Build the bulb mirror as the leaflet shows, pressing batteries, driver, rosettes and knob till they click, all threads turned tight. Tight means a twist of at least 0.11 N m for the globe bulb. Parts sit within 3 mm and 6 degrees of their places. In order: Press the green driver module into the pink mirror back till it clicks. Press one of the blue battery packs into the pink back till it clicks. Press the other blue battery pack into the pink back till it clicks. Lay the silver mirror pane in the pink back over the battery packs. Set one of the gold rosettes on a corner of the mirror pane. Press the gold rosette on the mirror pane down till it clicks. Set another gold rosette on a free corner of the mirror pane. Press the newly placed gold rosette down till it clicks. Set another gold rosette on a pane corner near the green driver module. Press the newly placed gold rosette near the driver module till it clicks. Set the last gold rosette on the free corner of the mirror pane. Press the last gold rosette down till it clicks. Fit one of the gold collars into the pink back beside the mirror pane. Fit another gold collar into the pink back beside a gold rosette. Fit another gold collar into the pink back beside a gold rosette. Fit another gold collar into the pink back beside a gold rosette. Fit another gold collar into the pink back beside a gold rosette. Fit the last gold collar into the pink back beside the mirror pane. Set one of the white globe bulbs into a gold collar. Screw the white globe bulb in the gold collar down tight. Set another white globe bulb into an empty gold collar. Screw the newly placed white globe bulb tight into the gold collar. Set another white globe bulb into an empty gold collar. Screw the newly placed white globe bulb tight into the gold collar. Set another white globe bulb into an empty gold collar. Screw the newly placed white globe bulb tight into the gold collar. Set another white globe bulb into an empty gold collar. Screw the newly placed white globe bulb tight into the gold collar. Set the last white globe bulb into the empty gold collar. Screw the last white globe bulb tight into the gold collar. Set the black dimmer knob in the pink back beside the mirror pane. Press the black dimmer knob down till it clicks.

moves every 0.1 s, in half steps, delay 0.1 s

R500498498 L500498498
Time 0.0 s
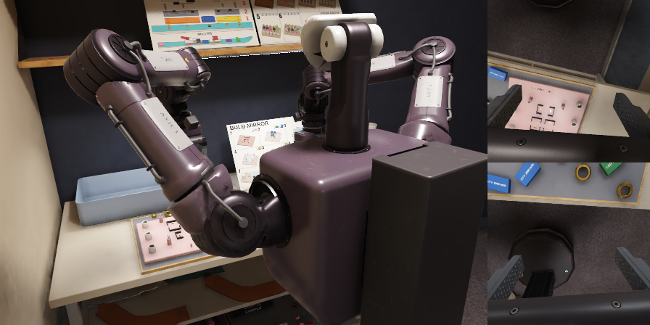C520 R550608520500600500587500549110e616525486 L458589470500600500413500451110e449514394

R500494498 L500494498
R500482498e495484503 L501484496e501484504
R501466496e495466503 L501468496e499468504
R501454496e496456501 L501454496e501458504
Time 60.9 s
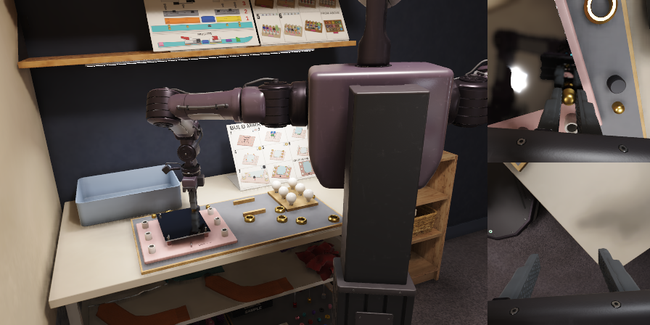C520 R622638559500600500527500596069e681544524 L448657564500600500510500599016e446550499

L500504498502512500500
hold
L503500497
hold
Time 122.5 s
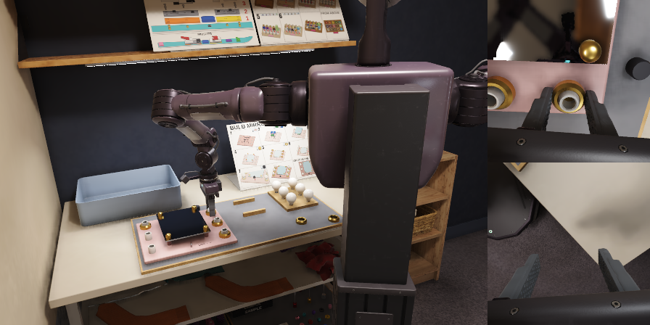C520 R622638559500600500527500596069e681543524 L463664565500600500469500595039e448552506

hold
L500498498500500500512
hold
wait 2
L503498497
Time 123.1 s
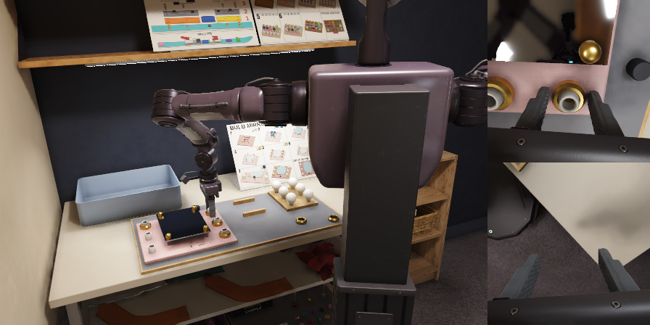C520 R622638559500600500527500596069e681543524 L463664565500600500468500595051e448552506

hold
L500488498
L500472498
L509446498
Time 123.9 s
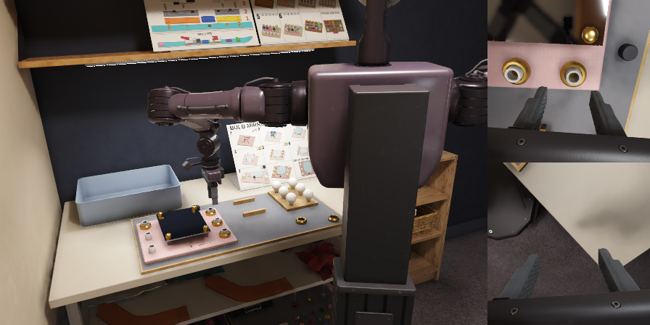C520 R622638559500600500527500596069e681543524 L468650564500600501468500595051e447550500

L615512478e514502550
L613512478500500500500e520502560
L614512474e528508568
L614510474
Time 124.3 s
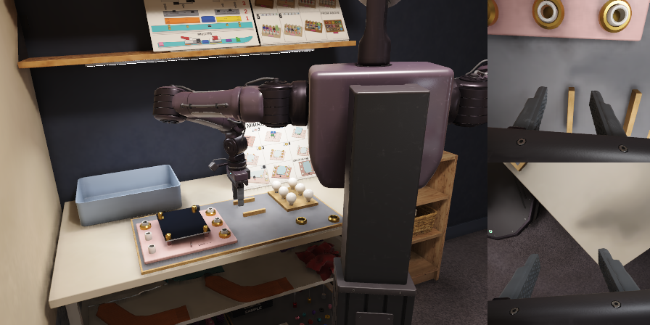C520 R622639559500600500527500596069e681544524 L493652560500600500468500595054e449550510

L614512474
L614512476500500500503
L613512478
L611512477e572522581
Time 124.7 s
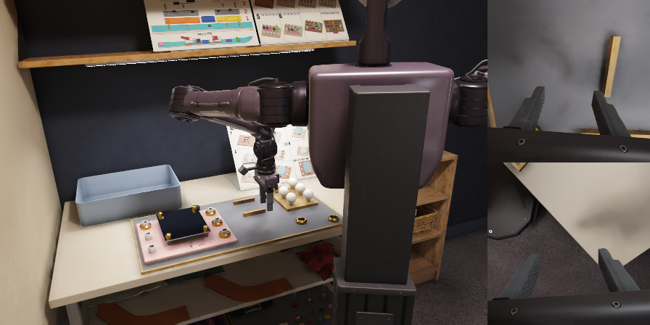C520 R622638559500600500527500596069e681543524 L518655555499600500468499595057e458554526

L609510477e580518577
L593508479
L565506485
L535504491
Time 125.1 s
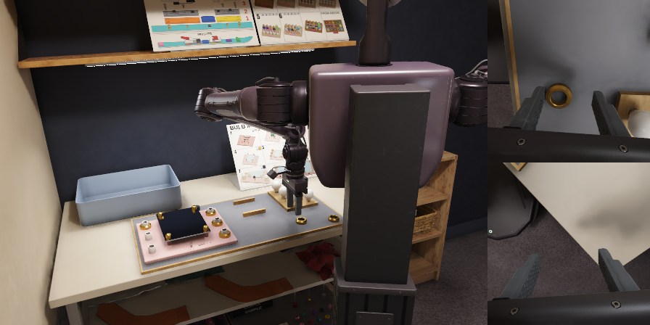C520 R622638559500600500527500596069e681543524 L541657551499600500469500595057e475558543

L511500494
hold
hold
hold
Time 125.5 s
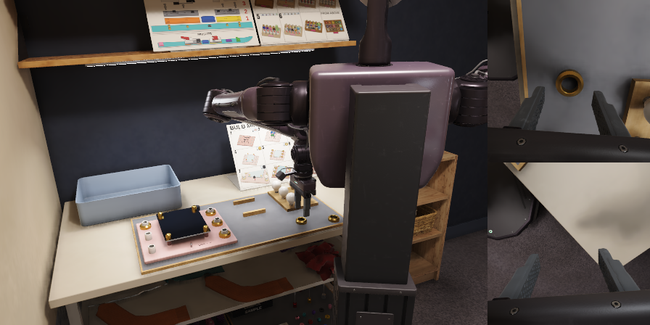C520 R622638559500600500527500596069e681543524 L546658550499600500468500595057e479560545

hold
L500500500
L498500500
hold
hold
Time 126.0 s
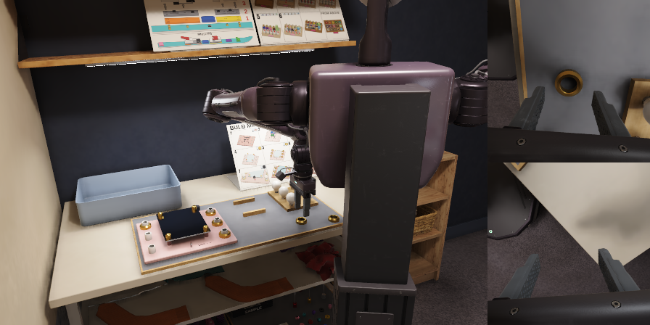C520 R622638559500600500527500596069e681543524 L546658550500600500469500595057e479560545

hold
L500516498
L500534500
L498542500
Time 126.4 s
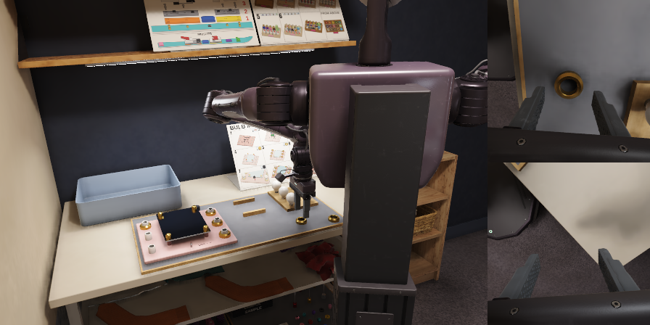C520 R622638559500600500527500596069e681543524 L546661550499600500468500595057e479560545

L498538498
L500524498
L500510498500500498460
L500500498500500498460
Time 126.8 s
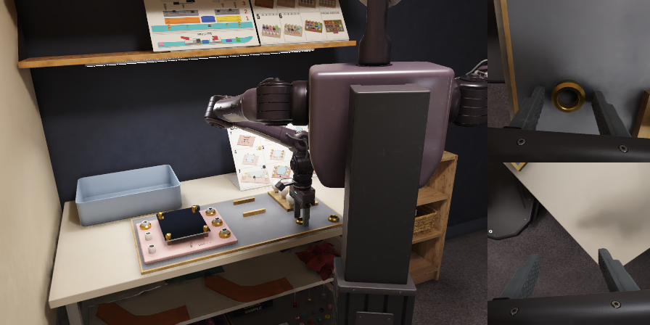C520 R622638559500600500527500596069e681543524 L546668550500600500469500595057e480564545

L498498498500500500460
hold
L500500498500500500460
L500498498500500500490
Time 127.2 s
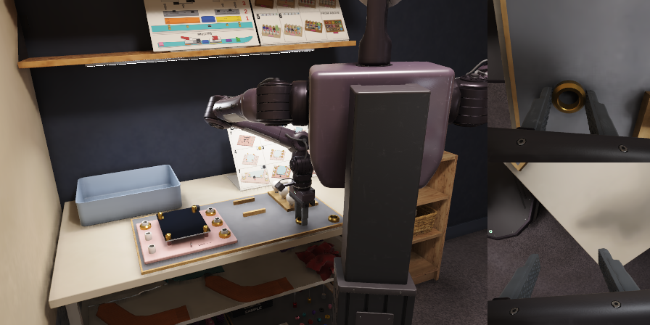C520 R622638559500600500527500596069e681543524 L545668550500600500469500595038e480564545

L500496498500500500490
L500478498500500500490
L498456498e495474503
L487426493500496500500
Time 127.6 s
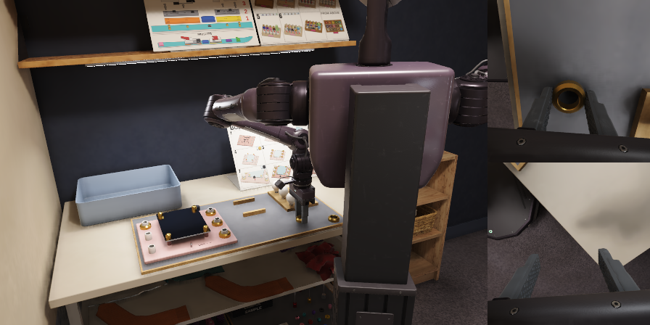C520 R622639559500600500527500596069e681543524 L546665550500600500469500595038e479564544

L468408487500490500500
L432430473500482500500
L400464462500472502500
L385488456500468500500
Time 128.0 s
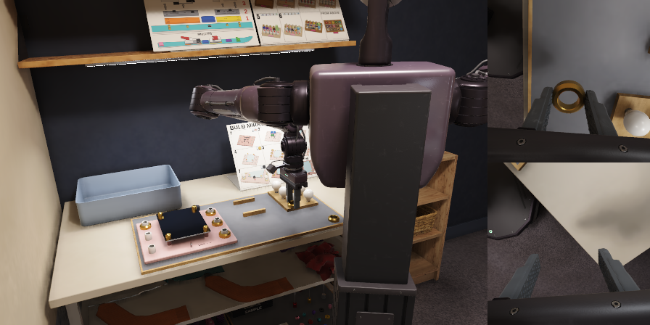C520 R622639559500600500527500596069e681543524 L535649546500600500459500591038e469555538

L383500456500468500500
L385504454500468502500
L387504455500466502500
L385502456500466500500
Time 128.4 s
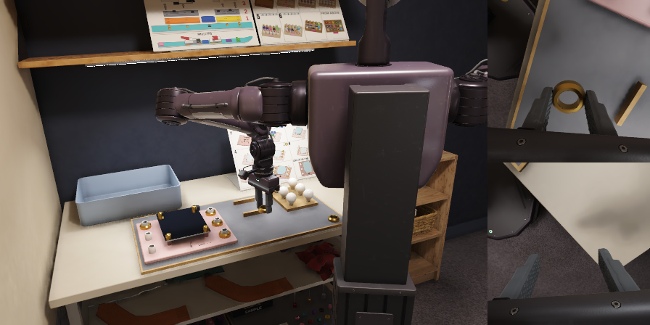C520 R621638559500600500527500596069e681543524 L509649536500600500437500578038e450552510

L385502456500468500500e477478350
L385502454500468500500e496482360
L387502457500466502500e511486375
L385502456500466502500e519486394
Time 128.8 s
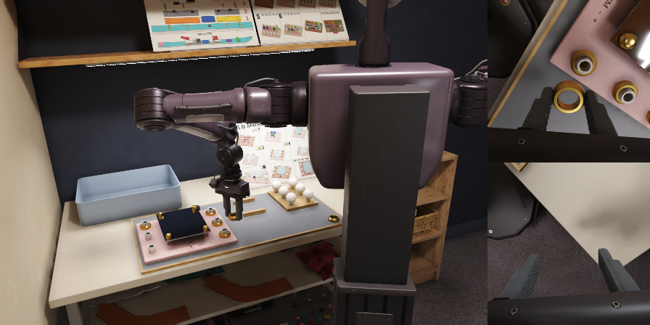C520 R622638559500600500527500596069e681544524 L483650527500600500420500560038e445547476

L387502457500468500500e523484413
L385502456500468500500e524488427
L385502456500466502500
L387502457500466502500
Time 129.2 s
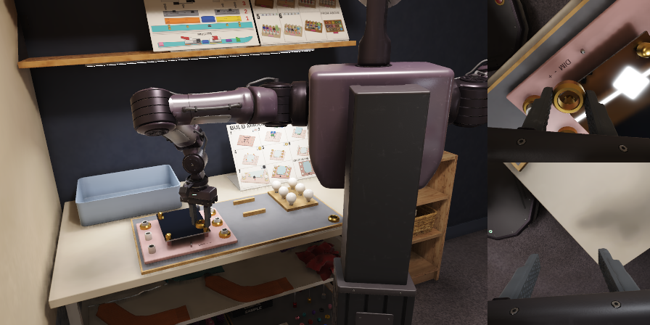C520 R622638559500600500527500596069e681544524 L458651517501600500407500537038e450544455

L387502455500468502500
L389500457502468502500e507500485
L394500459502470500500e504504493
L421502468500478500500e500506500
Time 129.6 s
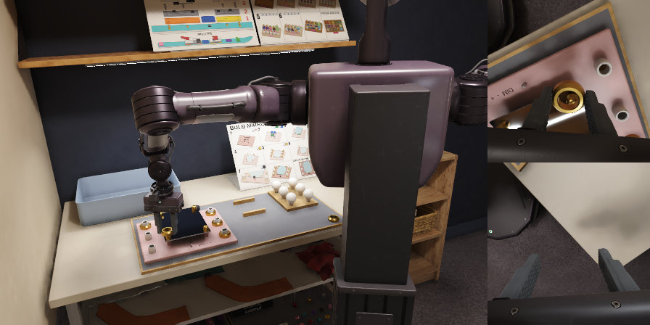C520 R622638559500600500527500596069e681543524 L432651508500600500401500513038e453542449

L449500479500484502500
L477496491
L495496495
hold
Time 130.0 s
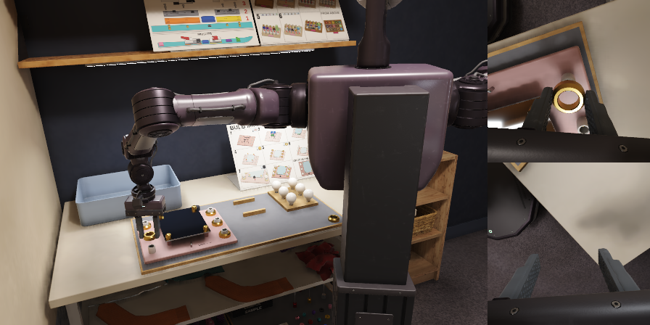C520 R622638559500600500527500596069e681544524 L422651504500600500400500503038e453543449

hold
hold
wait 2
L504498499
hold
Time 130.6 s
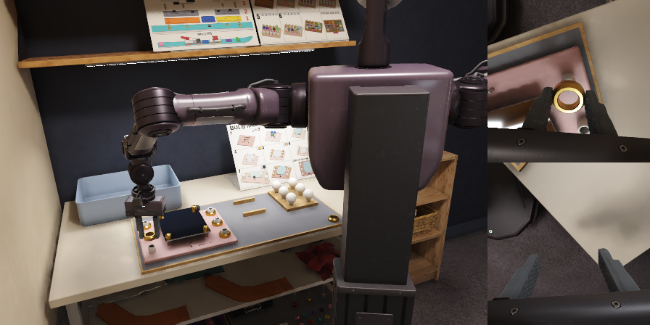C520 R622638559500600500527500596069e681544524 L422652504500600500400500503038e453543449

hold
hold
L500516498
L498532498
L498536500500500500500
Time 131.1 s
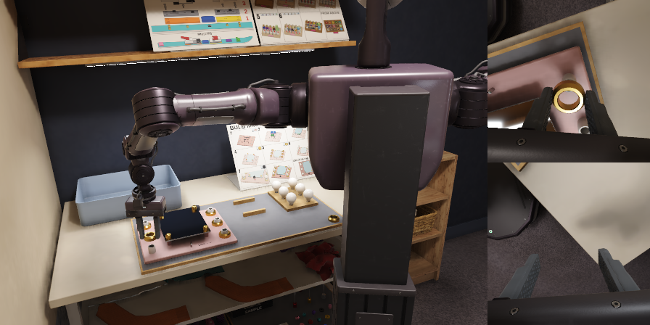C520 R622638559500600500527500596069e681544524 L423653504500600500400500503038e453543449

L500534500
L502528498
L503522497
L502518498
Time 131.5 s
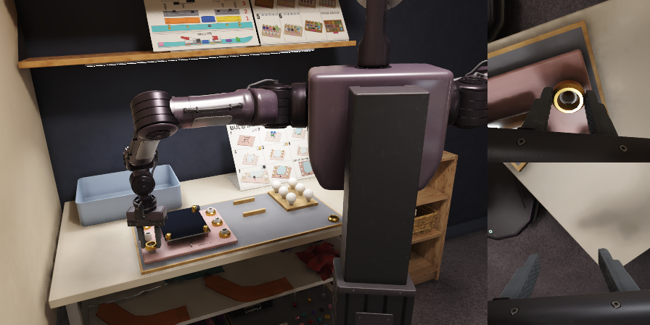C520 R622638559500600500527500596069e681544524 L422661504500600500400500503038e451545453

L500516498
L500510498
hold
hold
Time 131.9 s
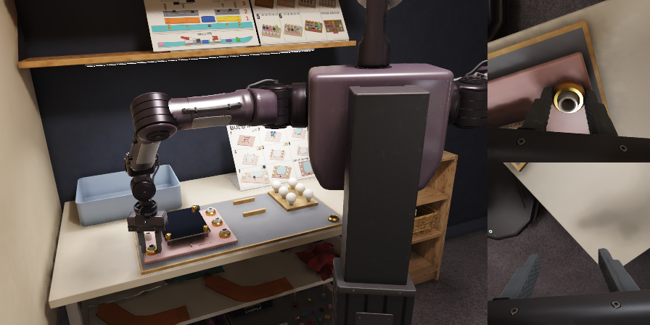C520 R622638559500600500527500596069e681544524 L422664504500600500400500503038e450546454

R520500504e508488493 L502500498500500500512
R541500511e513478486 L502496498e502502498
R569498519e524482473 L502480498e503500488
R589498523e532494466 L504456499
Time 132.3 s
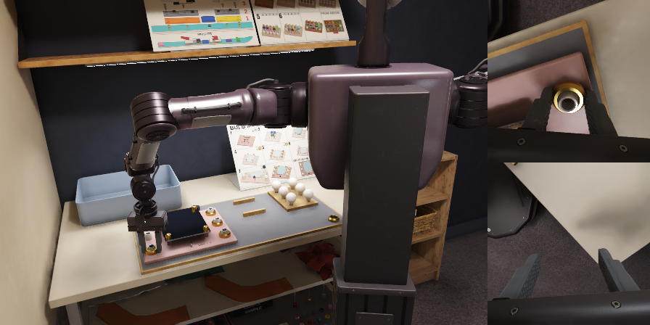C520 R626639561500600500527500596069e683542523 L422664504500600500400500503038e450547454

R578498519e524496473 L520428502500506500500
R553500511 L541418509500514500500
R525498506 L573450520500524500500
L604488531500534500500e500494500
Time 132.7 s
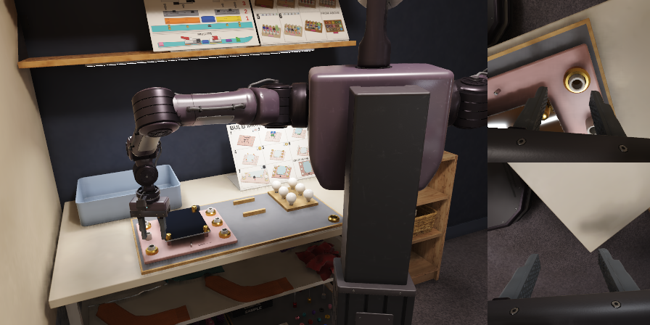C520 R642639565500600500527500596069e688540516 L427651506500600500400500508050e453542448

L617506536500540500500e493506513
R500500498 L619508536500542500503e486508526
R503500497 L622506533500540498500e482508537
L622504533500540498500e476508554
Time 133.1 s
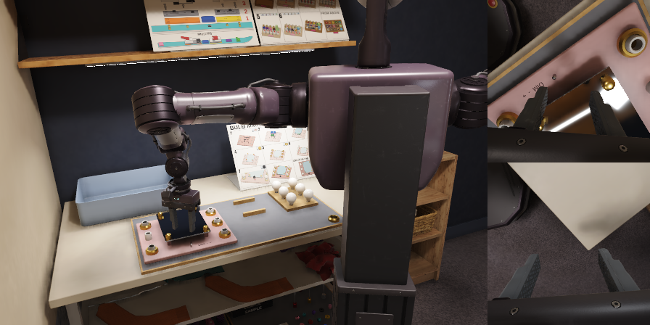C520 R642638566500600500527500596069e688540516 L451650513499600500407499536050e452542450

L619506534500540500500e472518574
L618506534500538500504e472524590
L618506534500538498500e477522606
L618506534500540498500e485526626
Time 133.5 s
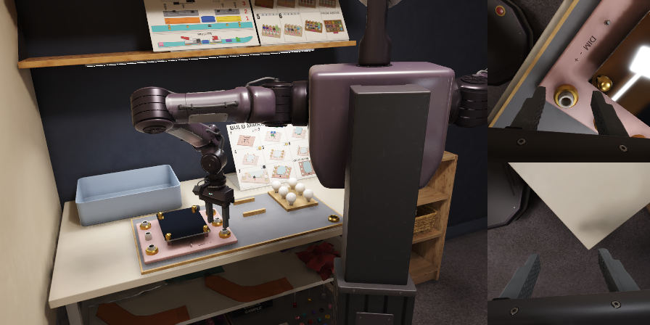C520 R642638566500600500527500596069e689540516 L477652522499600500422500563054e447545465

L619506534500540500500
L618506534500540500500
L618506534500540500500
L619506534500540500503e558530666
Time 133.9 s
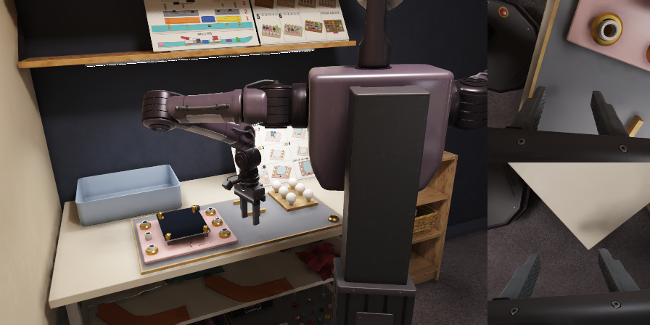C520 R642638566500600500527500596069e689540516 L503654530500600500445500584054e446552496

L619506534500540500500e580524659
L619506534500540500500e596518644
L620506532500540498500
L620506532500540498500
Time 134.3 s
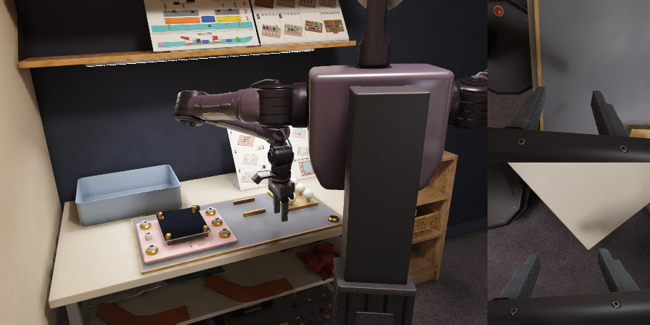C520 R642638566500600500527500596069e689540516 L529655538499600500473500596057e462557531

L620506532500540500500
L618506532500540500500
L618506534500540498500
L608504532502536498500e608502538
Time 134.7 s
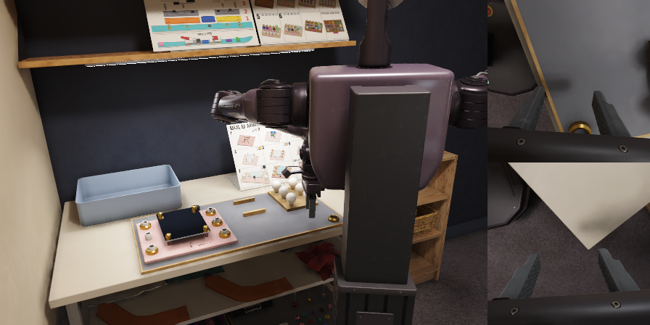C520 R642638566500600500527500596069e689540516 L556657546499600500503501600057e488562550

L581502522502528498500
L550502513500518500500
L523500505500508498500
L504498501500502498500
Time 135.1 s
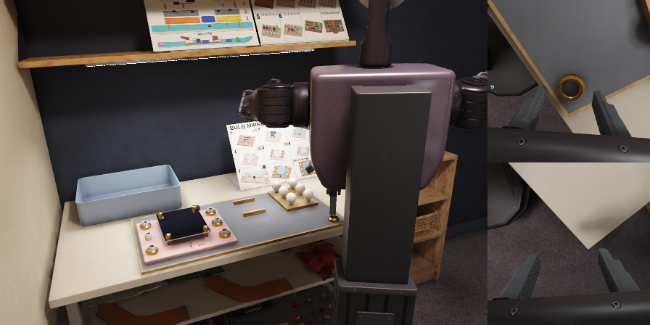C520 R643639566500600500527500596069e689540516 L575658552499600500525500597057e507562556

L496500499
hold
hold
hold
